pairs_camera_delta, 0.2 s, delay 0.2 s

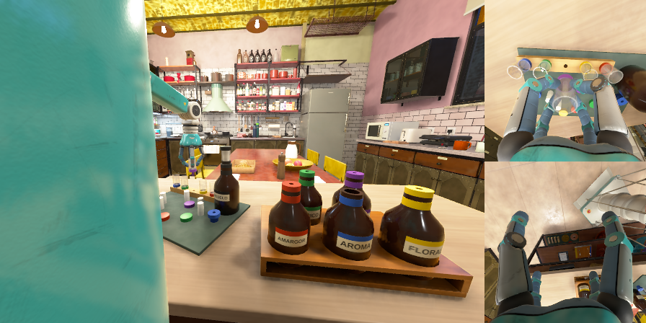R 350 37 -226, 0 98 20, -51 -17 84, 126, tips 0 -73 123, 72 0 123, 0 72 123, -72 0 123. L -209 11 677, -1 98 21, 94 -6 32, 23, tips 0 18 121, 18 0 122, 0 -19 122, -19 0 122. Base. Head 59 12. Camera 295, 0 -98 -20

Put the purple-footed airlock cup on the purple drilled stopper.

R: position x=+0 y=+0 z=+0 thumb thumb_x=+0 thumb_y=+0 thumb_z=+0 index index_x=+0 index_y=+0 index_z=+0 middle middle_x=+0 middle_y=+0 middle_z=+0 ring ring_x=+0 ring_y=+0 ring_z=+0 | L: position x=+1 y=-97 z=-21 rotation rx=-0.1 ry=+0.0 rz=+0.0 grip=-15 thumb thumb_x=+0 thumb_y=-29 thumb_z=-22 index index_x=-40 index_y=+0 index_z=-34 middle middle_x=+0 middle_y=+41 middle_z=-36 ring ring_x=+40 ring_y=+0 ring_z=-34 | base forward=+0 left=+0 turn_left=+0.0
